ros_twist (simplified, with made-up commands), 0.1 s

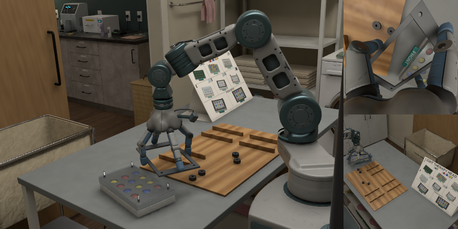R 507 61 99, 0 -1 -100, 49 87 -1, 125, tips 0 -70 157, 114 0 147, 0 74 158, -114 0 146. Base. Camera -276 959 634, 61 -73 -32, -78 -63 -5

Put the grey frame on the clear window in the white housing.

twist: {linear: {x: 0.071, y: 0.251, z: -0.007}, angular: {x: 0.00, y: 0.00, z: 0.62}}
gripper: {position: 0.110}
thumb: {thumb_x: 0.000, thumb_y: 0.000, thumb_z: 0.000}
index: {index_x: 0.000, index_y: 0.000, index_z: 0.000}
middle: {middle_x: 0.000, middle_y: 0.000, middle_z: 0.000}
ring: {ring_x: 0.000, ring_y: 0.000, ring_z: 0.000}
cmd_vel: {linear: {x: 0.000, y: 0.000}, angular: {z: 0.00}}
